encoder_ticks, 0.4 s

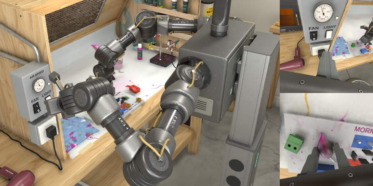R joints 94 -16 -122 62 -62 18 -24, 541 60 32, 0 0 -100, 27 -96 0, 35. L joints 119 106 -79 121 -71 22 87, 399 518 361, 72 -39 -57, -50 -87 -4, 0. Torso joints 720. Base. Camera -316 1232 1025, 42 -73 -53, -87 -49 -1
3112,1864,659,2757,1347,2249,1780,35,3405,3249,1146,3421,1237,2296,3037,0,720,0,0,2048

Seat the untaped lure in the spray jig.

3149,2007,767,2961,1375,2167,1876,32,3358,3202,1101,3533,1315,2267,2754,0,720,0,0,2048
